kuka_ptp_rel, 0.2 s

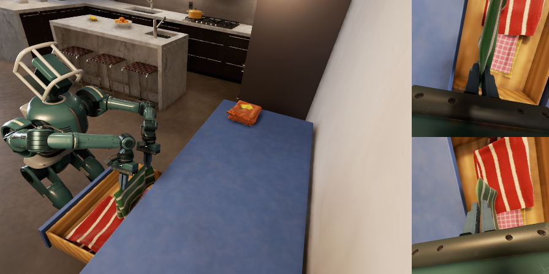R joints 120 17 -124 80 -74 88 144, 535 -167 924, 8 -37 -93, -100 0 -9, 5. L joints 84 22 -72 82 -92 85 -33, 535 25 899, 9 -34 -94, -99 0 -10, 7. Torso joints 271. Base. Camera 1082 -769 1761, -25 78 -57, 93 37 10

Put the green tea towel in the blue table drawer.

R: PTP_REL {A1 -1.53, A2 -0.76, A3 -0.55, A4 -1.74, A5 -1.60, A6 -1.77, A7 0.01}
R: GRIP(6.7)
L: PTP_REL {A1 -0.70, A2 -0.81, A3 -0.49, A4 -2.46, A5 -1.10, A6 -1.50, A7 -2.09}
L: GRIP(7.2)
